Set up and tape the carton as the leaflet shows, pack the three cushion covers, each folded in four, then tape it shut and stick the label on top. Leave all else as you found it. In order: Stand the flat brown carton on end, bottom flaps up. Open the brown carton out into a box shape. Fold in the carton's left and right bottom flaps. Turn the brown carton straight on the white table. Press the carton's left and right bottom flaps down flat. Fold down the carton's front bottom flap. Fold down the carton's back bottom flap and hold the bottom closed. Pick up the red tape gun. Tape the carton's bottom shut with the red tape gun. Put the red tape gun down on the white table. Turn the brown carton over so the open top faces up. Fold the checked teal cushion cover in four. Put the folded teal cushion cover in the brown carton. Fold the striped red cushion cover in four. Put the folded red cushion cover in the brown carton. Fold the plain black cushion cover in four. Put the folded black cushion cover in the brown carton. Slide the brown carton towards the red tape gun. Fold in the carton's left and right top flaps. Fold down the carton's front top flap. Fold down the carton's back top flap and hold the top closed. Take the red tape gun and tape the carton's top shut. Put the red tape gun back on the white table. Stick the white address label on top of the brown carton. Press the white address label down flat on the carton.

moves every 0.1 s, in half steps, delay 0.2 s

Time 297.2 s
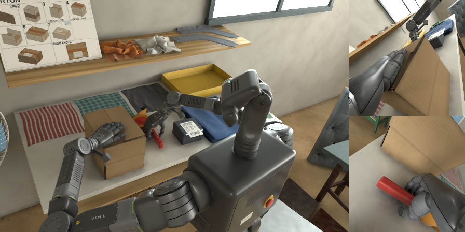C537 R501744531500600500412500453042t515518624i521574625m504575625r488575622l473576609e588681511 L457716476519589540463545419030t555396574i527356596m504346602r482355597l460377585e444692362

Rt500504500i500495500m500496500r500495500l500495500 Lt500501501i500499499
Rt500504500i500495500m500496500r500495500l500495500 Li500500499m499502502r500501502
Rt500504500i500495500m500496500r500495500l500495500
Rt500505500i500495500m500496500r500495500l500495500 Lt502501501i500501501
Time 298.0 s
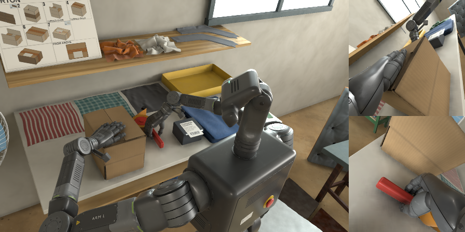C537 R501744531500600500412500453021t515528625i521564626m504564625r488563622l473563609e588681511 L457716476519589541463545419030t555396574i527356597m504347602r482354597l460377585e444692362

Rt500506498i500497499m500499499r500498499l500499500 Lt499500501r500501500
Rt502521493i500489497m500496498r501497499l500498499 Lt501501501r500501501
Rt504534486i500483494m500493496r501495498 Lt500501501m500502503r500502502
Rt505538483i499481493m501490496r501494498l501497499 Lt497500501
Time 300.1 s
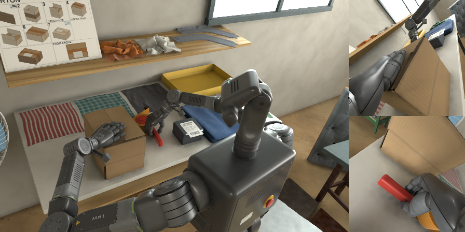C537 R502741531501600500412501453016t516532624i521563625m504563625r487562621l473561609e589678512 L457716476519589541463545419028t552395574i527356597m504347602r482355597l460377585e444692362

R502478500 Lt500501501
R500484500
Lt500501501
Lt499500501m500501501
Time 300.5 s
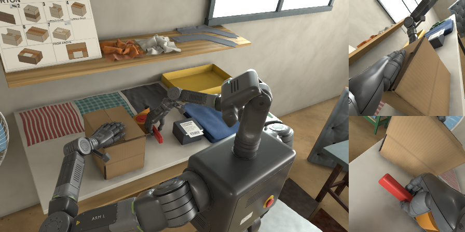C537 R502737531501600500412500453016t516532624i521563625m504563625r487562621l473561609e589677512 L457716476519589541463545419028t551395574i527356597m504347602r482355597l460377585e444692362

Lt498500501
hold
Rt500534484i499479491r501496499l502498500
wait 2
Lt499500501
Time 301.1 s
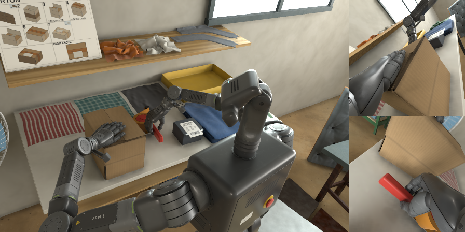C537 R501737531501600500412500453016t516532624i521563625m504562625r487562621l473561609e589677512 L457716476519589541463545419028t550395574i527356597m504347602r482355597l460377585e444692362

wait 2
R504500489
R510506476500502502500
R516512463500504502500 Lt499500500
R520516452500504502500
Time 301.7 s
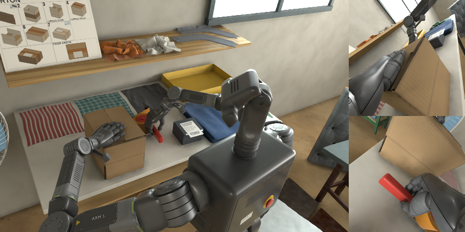C537 R502738529500600500412500453016t516532624i521563625m504562625r488562621l474561609e592677512 L457716476519589541463545419028t550395574i527356597m504347602r482355597l460377585e444692362

R521518447500504502500
R523514447498504502500e537500503 Lt499500501
R523510447498504500500t499534484l499498499 Lm501501502
R525506445498504500500 Lr500502503
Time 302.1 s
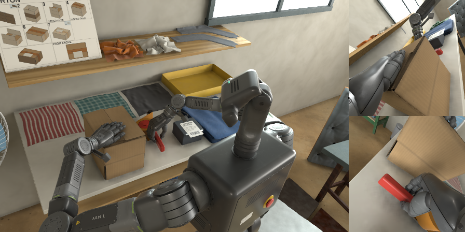C537 R505741520500600501411500455016t516532624i521563625m504562625r488561621l474561609e598679513 L457716476519589541463545419028t550394574i527356597m504347602r482355597l460377585e444692362

R527506444498504500500
R527502446 Lt500501501m500501501
R527500446498502500500 Lm500501501
R525500445498504500500 Lr501502503
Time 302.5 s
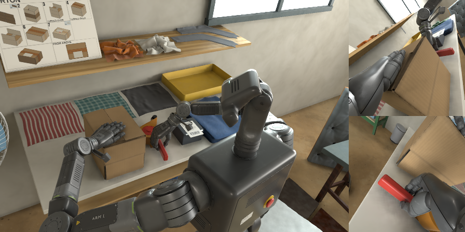C537 R511743507500600500409500458016t516532624i521563625m504562625r488561621l473560609e607678513 L457716476519589541463545419028t550394574i527356597m505346602r482355598l460377585e444692361

R527500446 Lt499500501m500501500
R527500446500502498500e520492500 Lm500500499r501503503
R527500446500502498500e520492500 Lm500501501r500504505
R527500446500502500500e520498498 Lt499500500r500503503
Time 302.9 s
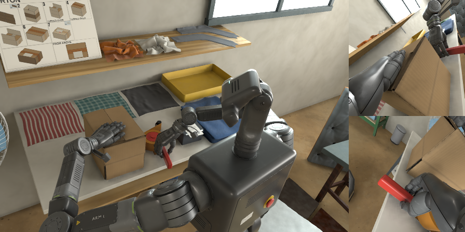C537 R516744496500600500408500460016t516532624i521563625m504562625r488561621l473560609e613677513 L457716476519589541463545419028t550395575i527356597m505347601r483355598l460377585e444692362

R529500446498502500500e522500498 Lm500500501
R527498448498502500500
R523498459500502498500 Lr500501501
R517498469500502498500 Lm500500499r500502501
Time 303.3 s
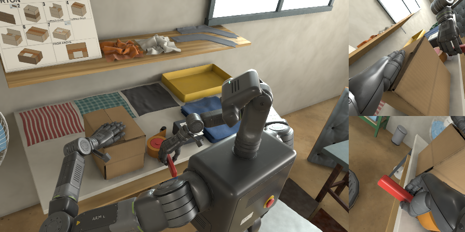C537 R522744485499600500408499462016t516532624i521563625m504562625r488561621l473560609e617677513 L458716476519589541463545419028t549394574i527356597m505346602r482355598l460377585e444692362

R509498482
Lm500499499
Lm500501501r500501502
Rt498534484i499478491 Lr500501501
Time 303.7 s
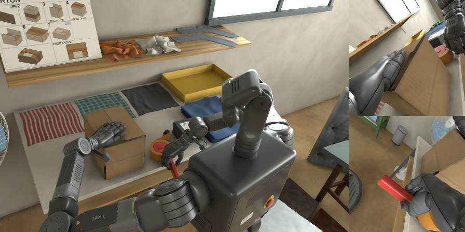C537 R524744481500600500407500463016t516532624i521563625m504562624r488561621l473560609e619678512 L458716476519589540463545419029t549394574i527356597m505346601r482355597l460377585e444692362

Lr501502503
Rt498527489i500483494m500492497r500497499 Li500501500r501503503
Rt499509497i500494498m500497499r500499500l500499500 Lr501503504
Rt500499500i500501500m500501500r500501500l500501500 Lt499500501
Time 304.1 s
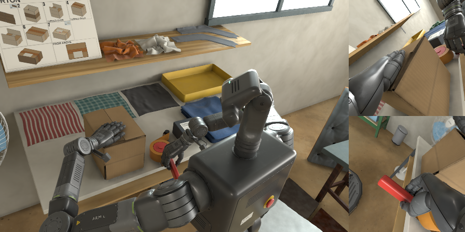C537 R524744481500600500407500463016t516532624i520563625m504562624r488561621l473560609e619678512 L457716476519589540463545419028t549394574i527356596m505346601r482355597l460377585e444692362

Ri500502500r500502500l500502500
R502498500t500499500i500502500m500502500r500502500l500503500 Li499499500m499501502r500503503
Rt500499500i500502500m500503500r500503500l500503500 Lt500500501i500500501
Rt500494500i500505500m500506500r500506500l500507500
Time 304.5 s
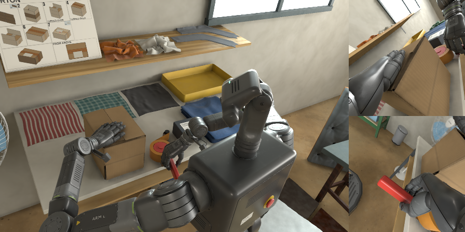C537 R524744481500600500407500463020t516529624i521565625m504563625r488562621l473561609e618678512 L457716476519589541463545419028t549394574i527357596m505346601r483355597l460377585e444692362

Rt500489500i500511500m500511500r500511500l499514501 Lt501501501m500500499
Rt499486500i500515500m500515500r500515500l500517501 Lt500501501m500500499
Rt499489500r500513500l500512500 Lt501501501m500501500
Ri500505500l500508499 Lt503502501m500501501
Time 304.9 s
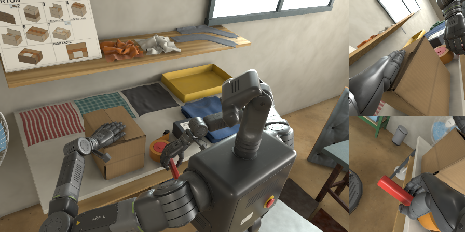C537 R524744481500600500407500462043t516518624i521576625m504576625r488575621l473577610e619677512 L457716476519589541463545419028t550394574i527356597m504346601r482355597l460377585e444692362

hold
Lm500500501r500503504
Lt504502500m500501502
Lt503501500m500501501
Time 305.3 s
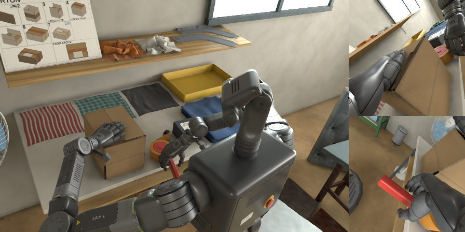C537 R524744481500600500407500463054t515512624i521582625m504581625r488582621l473584609e619677512 L457716476519589541463545419029t550395575i527356597m504346601r483355597l460377585e444692362

Lr500502503
Lr500502502
Lt501500501r500502502
Lt499500501
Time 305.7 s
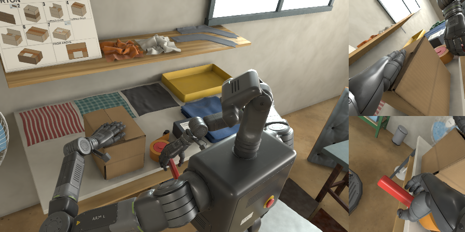C537 R524744481500600500407500463054t515512624i521582625m504582625r488582621l473584609e619677512 L457716476519589541463545419029t552395574i527356597m504347602r483355597l460377585e444692362

R500498500
R500488500 L502506498t499500500
R500474500
R502456500500500502500 L502506498
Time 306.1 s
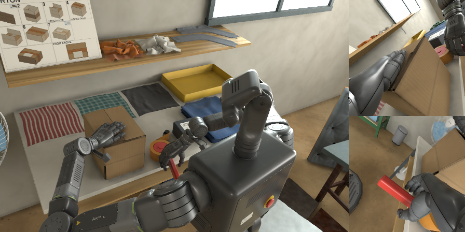C537 R524743481500600500407500462054t515512624i521582625m504582625r488582621l473584609e619677512 L457716476519589541463545419029t552395575i527357597m504347602r482356598l460377585e444692362

R502448498499500504500 Lr500501501
R502450498496502513500 Lr500501500
R504462497492502522500 Lt501500499r500501500
R506474499489502526500 Lt502500499r500501500
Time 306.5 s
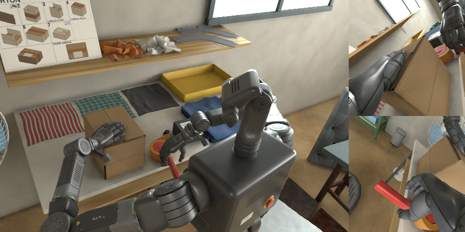C537 R524733480496600499407496463054t515512624i521582625m504582625r488582621l473584609e622674513 L457716476519589541463545419029t552395575i527357597m504347602r482355598l460377585e444692361

R506486499489502528500 Lt504501499r500501499
R506492499489502530500 Lt503501500r500500498
R506494497487502531500 Lr500499497
R506496497487502529500 Lr500498496
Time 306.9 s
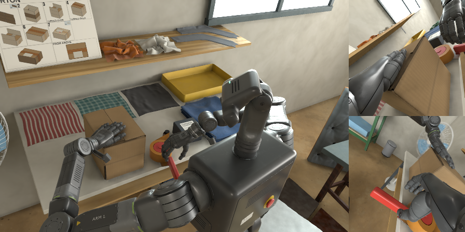C537 R524730480478597492409477465054t515512624i521582625m504582625r488582621l473584609e629674510 L458716476519589541463545419029t555396574i527357597m504347602r482355598l460377585e444692361

R504498499489502528500 Lt501500501m501500501r500498495
R502500500492502524500 Lr500497494
R502502500495502517500 Lt500500501
R502500500 Lt500501501m500501501r500501502
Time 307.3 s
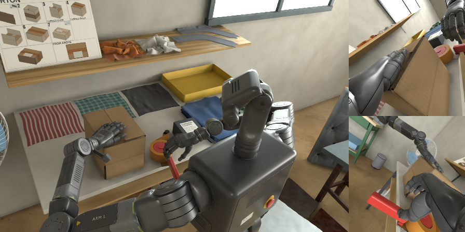C537 R524729479456588484417453470054t515512624i521582625m504582625r488582621l473584609e639678506 L458717476519589541463545419031t556396574i527356596m504345601r482353594l460377585e444692361

R500498500498500502500 Li500501501r500501503
R500498500 Lr500502504
Lt498500501m501500500r500502503
Li500502502
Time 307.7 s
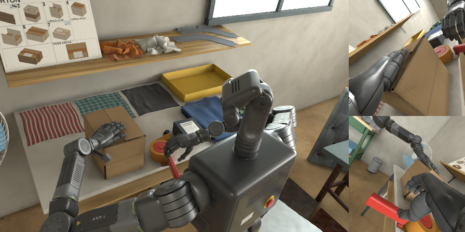C537 R524729479453587483419450471054t515512624i521582625m504582625r488582621l473584609e640680504 L458717476519589540463545419031t557396574i527356596m504345601r482353595l460377585e444692362

Ri500501500 Lt500501502m500501501
Rt516506501i501511499m500504501r500501500 Lt499501502m500502502
Rt542529493i502531494m500522502r499512501l498503500 Lt500501501m499500500
Rt552552477i504548482m500545496r498533497l495512497 Lt498500501i500502502m499501501
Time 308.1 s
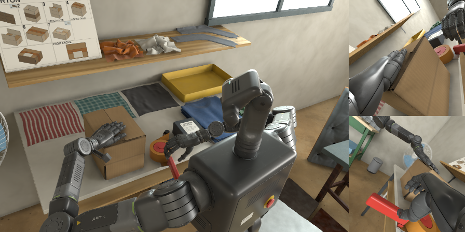C537 R524729479453587483418450471055t516512625i521582625m504582625r488582621l473584609e641680504 L458716476519589541463545419030t555396574i527356596m505345601r482354596l460377585e444692362

Rt535567461i505545475m500558481r496550484l491526487 Lt499500501r501502502
Rt502563456i503527480m501545476r496542480l491529482 Lt500500501i500502503m500501501
Rt484540472i502511489r498521486l493523482 Lt499500501i500502503m500501501
Rt486517490i501504495m500504496r499510491l497509492 Lt501501501i500502502r501502502
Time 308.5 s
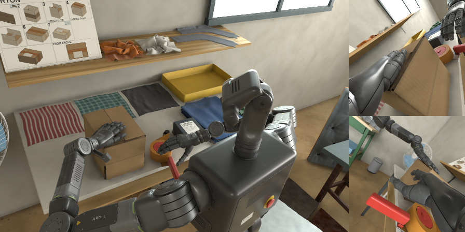C537 R524729479453587483418450471042t574585586i526639602m504645610r484633608l464610597e641680504 L458716476519589541463545419030t554396574i527357597m504346601r482354597l460377585e444692362

Rt493505499i500494505m500495504l499503497
Rt499499501i498471515m500478513r500493505l500497503 Lm500501502r500502502
Rt501497502i497455510m500456513r502467514l503482510 Lt501501501
Rt504496502i497453499m500446502r503447509l506463509 Li500502503m500501501r500502503
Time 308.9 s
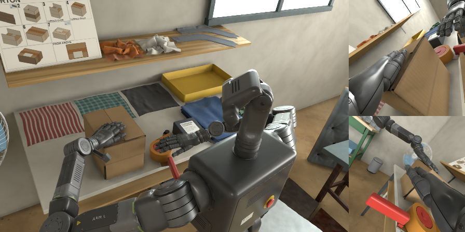C537 R524729479453587483418450471025t559602576i527637602m504646608r483642600l461620588e641680504 L458716476519589541463545419030t555396574i527357597m504346601r483355597l460377585e444692362

Rt506496501i498471495m500460493r503452497l506458499 Lm500504504
Rt505497501r502474493l503472494 Li500501502m500501501
Rt503498502i500495498 Lm500500499
Rr500497498l501496497 L500506498m500499498r500501501
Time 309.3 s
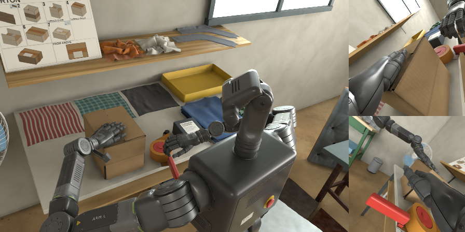C537 R524729479453587483418450471000t564597578i523583607m504585612r487582608l468573594e641680504 L458716476519589541463545419029t555396575i527358598m504348604r483356599l460377585e444692362

R500500498l501498498 Lm500500498r500501500
R501504494t499500500 Lt501500500i501500500m500500497
R501510486502498500500e495494505
R502518477502496498500 Li500500499r500502502
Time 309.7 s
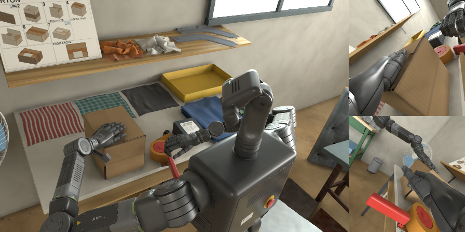C537 R524729479453587483418450471000t565596580i523580605m504584611r487579606l468569591e640680504 L458716476519589541463545419029t555396575i527357598m504347604r483356598l460377585e444692362

R503522473502494498500 Lt501501501m500499497
R503528473500494498500 Lt502501501i500500499m500499500
R503530473499496496500 Li500501500
R504534477 Li500501501m500499501
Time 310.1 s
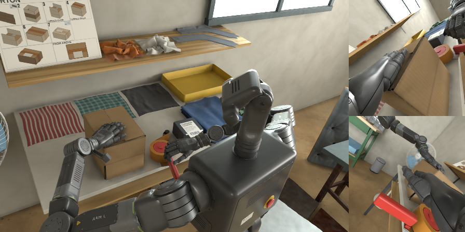C537 R525734474455587482419451467000t564596580i523580605m504584611r487579606l469569591e639681505 L458717476519589540463545419030t556396574i527356596m504346599r483356597l460377585e444692362

R503534481502496498500 Lt500500501m500500502r500502503
R502538487 Li500501502m500501502
R501538494
R502540498 Lt502501501i500501501m500499499r499501502
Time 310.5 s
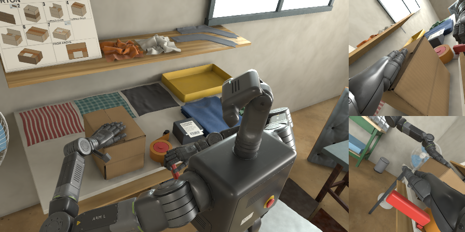C537 R526742470457588482419453465000t564596580i523580605m504584611r487579606l469569591e636685504 L458717476519589540463545419030t557396574i527357597m504346601r483355598l460377585e444692362

R502540500 Lt500501501m500501500
R502540502 Lt501501501m500501501r499501501
R502538502 Lt498500501m500500499r500504505
R504532501 Lt496499501i500501502m500501501r500506506
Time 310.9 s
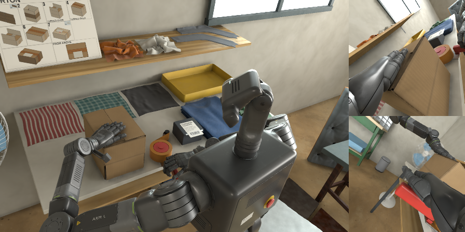C537 R526750469457588482419453465000t564596580i523580605m504584611r487579606l469569591e637690502 L458716476519589541463545419031t558397574i527357597m504346601r482355597l460377585e444692362

R504524501 Lt500500501r500501501
R502514502 Li500500501m500500501r500503503
Rl500499500 Lr500501501
Lt502501500i500500499r500501501
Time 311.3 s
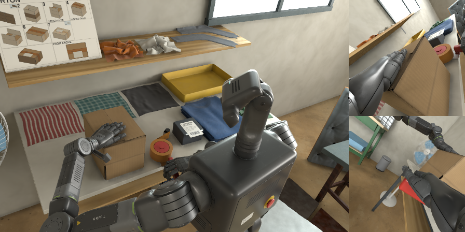C537 R527756469457588481419453465000t565596579i523580605m504584611r487579606l468569591e637697498 L458717476519589541463545419030t556396575i527356597m504346601r482355598l460377585e444692362

Rt500499501 Lt501501500r500500499
Ri500492496m500491496r501492496 Li499501501m500501501
Ri499487493m500485492r501486492 Lt501501501i499500500m500502501r500501501
Ri499488492m500486492r501487492 Lt502501501i499500499m500501501
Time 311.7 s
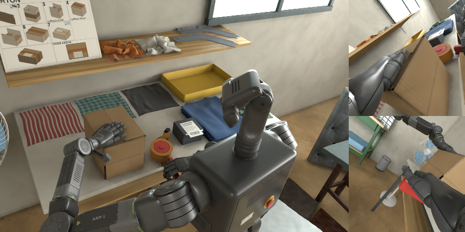C537 R527756469457588482419453465000t565596579i523578604m504582610r487576605l469569591e637697498 L458716476519589540463545419030t555396574i527357598m504346602r482355597l460377585e444692362

Ri500489491m501488491r500489491 Lm500501500r500500501
Ri500502501m501490490r500499500 Lt500500501i500499499
Ri500498498m500498498r500498498l500495496 Li500499498
Ri500497498m500498498r500497498 Lm500501502r500499499
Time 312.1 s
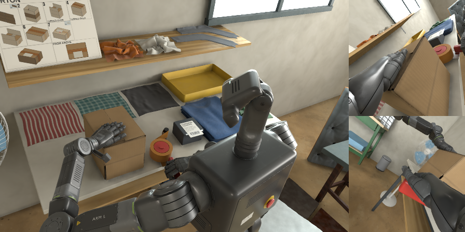C537 R527756470457588481419453465000t565595579i523564595m505565599r487562595l469568591e637697498 L458716476519589541463545419030t556396574i527357598m504347602r482355597l460377585e444692362

Ri500496497m500497497l501495496 Lt501501501i500500498m500501502
Ri500496496r500496497l501496498 Li500500498
Ri500496496m500496496r501496496l501496497 Li500499497m500501501r500500499
Ri500496496m500497496l500496498 Li500499497
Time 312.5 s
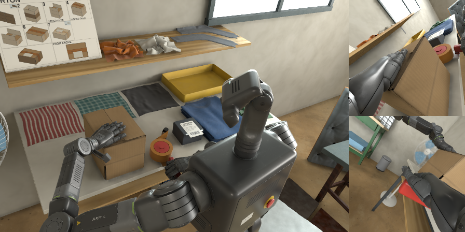C537 R526756469457588481419453465000t565595580i522562593m505561595r487560594l469562587e637697498 L458716476519589541463545419030t556396574i527356597m504346602r482354596l460377585e444692362

Ri500497497r500497497l500497498 Li500498495
Rm500498497 Li500497494r501500500
Ri500498498 Li500497494r501501501
Rr500499498 Li500496494r500500499
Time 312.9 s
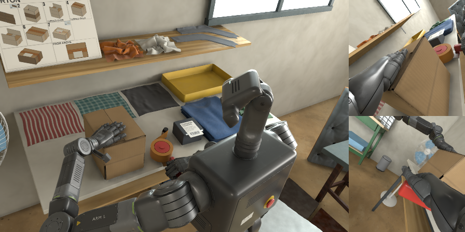C537 R526756469457588481419453465000t565595580i522558589m505558591r488556591l469559585e637697498 L458716476519589541463545419031t557396575i527356596m504346601r482355597l460377585e444692362

Rr500499499 Lt500501500i500498498r500501500
Ri500504504m500503504r500503504l500502502 Lt499500500r500500499
Ri501513512m500513514r500513512l500504502 Li501500500r500501500
Ri501519515m500523519r499517514l499508504 Lt502501500i500501501m500501502r500500499
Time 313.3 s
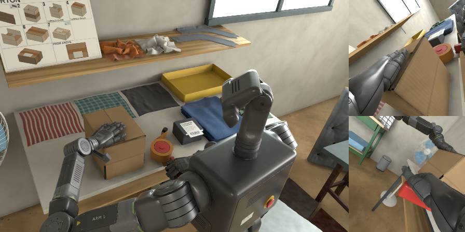C537 R527756470457588481419453465000t565595580i523558589m506558591r488556591l470559585e637697498 L458716476519589541463545419031t555396574i527354594m505346601r482355597l460377585e444692362

Ri500518511m499521514r499513508l499507504 Lr500501500
Rt500501500i500511505m499514507r499511504l499505504 Li500501502r500500498
Lt503501500i500502502m499502502r500500498
Rt499501500l500501501 Li500501501m499503503r500498496
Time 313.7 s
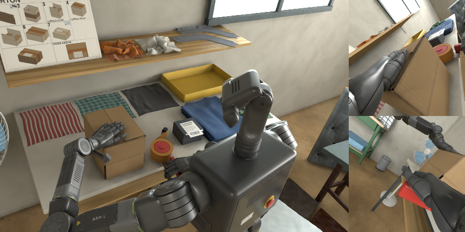C537 R527756470457588482419453466000t565595580i523579605m505582611r487574605l469567590e637696498 L458716476519589541463545419032t556397574i527355595m505346602r482355598l460377585e444692362

Rt497501500 Lm499502502r500498496
Rt495502499 Li500499499m500501500r500497493
Rt497501499 Lt498500501r500497494
Rt502498500 Li500499499r500499497
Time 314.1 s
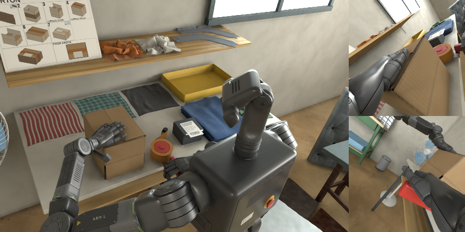C537 R527756470457588482419453466000t563597580i523580605m505584611r486578606l469568591e637696498 L458716476519589541463545419031t558397574i527357598m504347602r482354597l460377585e444692362

Rt504497501 Lt499500501i500500499m500502503r500502503
R500498500 Li500500499m500501501r500504506
R502488498502496500500 Lt499500501m500502503r500502504
R503478495501492496500t502499500 Lt497499502i501500499r500501502
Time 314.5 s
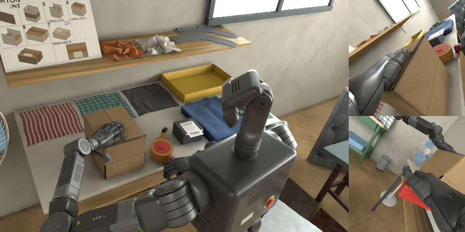C537 R527756470457588481419453466000t563596580i523580605m505584611r486578606l469568591e637696498 L458716476519589540463545419031t557397574i526356597m504346601r482354596l460377585e444692362

R508486490504490489500e481460532 Lt496499502i501501499
R516502485507492482500e471448540 Lt495499502i501500498
R516508489510494478500e466450537 Lt498500501i501499497r500501501
R515508493510496476500e470464526 Lt498500501i501498495
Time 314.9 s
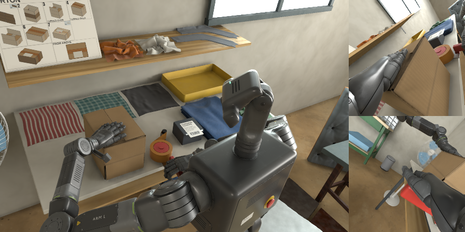C537 R529754468465592482418461459000t565595580i523580605m505584611r486578606l469568591e634689504 L458716476519589541463545419030t555396575i526357598m504347602r482355597l460377585e444692362

R512504498510498476500e479480516 Li501497494
R510500500510500476500 Lt498500501i501497494
R509498503512500475500 Lt499500501i501497493
R509498504512500475500 Li500498496
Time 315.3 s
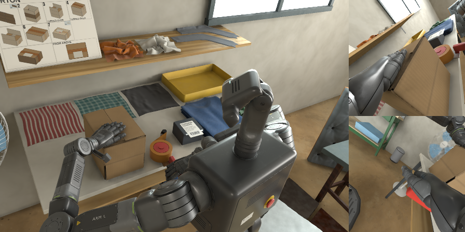C537 R532755467482598488413479455000t565595580i523580605m505584611r486578606l469568591e629684508 L458717476519589541463545419030t554396575i527356596m504346602r482355597l460377585e444692362

R507498505510500476500t499501500 Li500501501r500501502
R507498505510502476500 Lt500500501i499502504
R509498504512500475500 Li499503504m501502502r500501501
R509498503512500475500 Lt497499501r501504504
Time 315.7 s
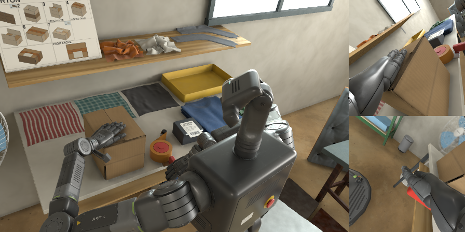C537 R534755468498600495411496455000t565595580i523580605m505584611r486578606l469568591e626684509 L458717476519589541463545419031t554396575i527354593m504346602r482354597l460377585e444692362

R509498503510500476500 Lt496499501i500501501r500502501
R509498503510500476500 Lt498499500m500502502r500501500
R509498504512500475500 Lt501500499
R507496505512500475500 Lr500500499
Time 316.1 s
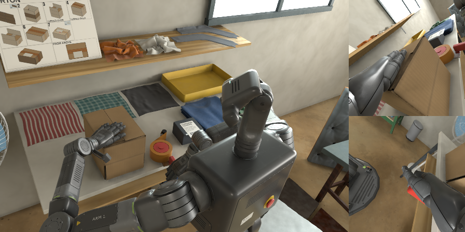C537 R537755469516599503412516455000t564596580i523580605m505584611r486578606l469568591e619683510 L458716476519589541463545419029t553395575i527357597m505347602r483356599l460377585e444692362

R507494503510500476500 Lt502500500m500501501r500500499
R507492503510500476500 Lt502501500r499501498
R509492503510500476500
R509490503510500476500 Lt501500500r500503500
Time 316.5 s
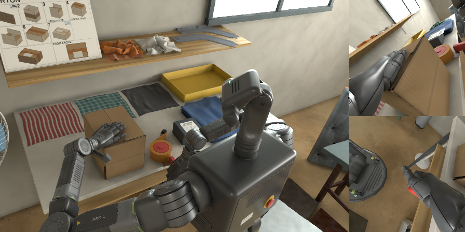C537 R540754471535593512417537458000t564596580i523580605m505584611r486578606l469568591e609682512 L458717476519589541463545419029t555396574i527356597m504347602r483355598l460377585e444692362

R509490503512500475500 Lt498499500r500499497
R509490504512500475500e449486501 Lt499500500r500500501
R509490504510500476500 Lt501501501
R509488504510500476500 Li500501501r500499501
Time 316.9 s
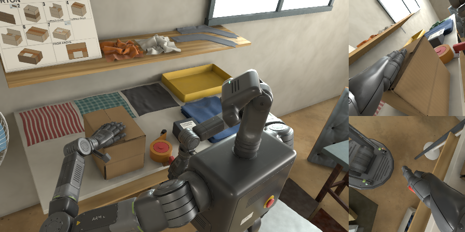C537 R542752472551584519425554462000t564596580i523580605m505584611r486578606l469568591e599680513 L457717476519589541463545419029t554395574i527356596m505346601r482355595l460377585e444692362

R507490503 Lr500500502
Lm499502503r500501502
R502498500500500500500 Lt502501501
Li500501502
